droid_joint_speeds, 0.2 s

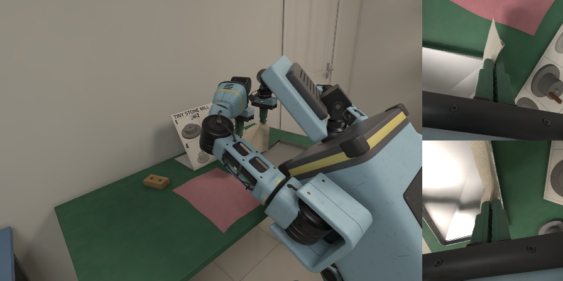R joints 149 31 -82 82 103 -108 -43, 569 -178 1008, 8 0 -100, 99 13 8, 2. L joints 152 8 -86 71 107 -104 -17, 547 10 1009, 8 2 -100, 99 12 8, 2. Torso joints 246. Base. Camera -120 685 1395, 73 -56 -40, -64 -76 -9

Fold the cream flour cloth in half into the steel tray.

[0.00, -0.01, 0.00, -0.01, 0.00, 0.00, 0.00, 0.97, 0.00, 0.01, 0.00, 0.00, 0.00, 0.00, -0.01, 0.97, 0.000, -0.062, -0.156, 0.00]
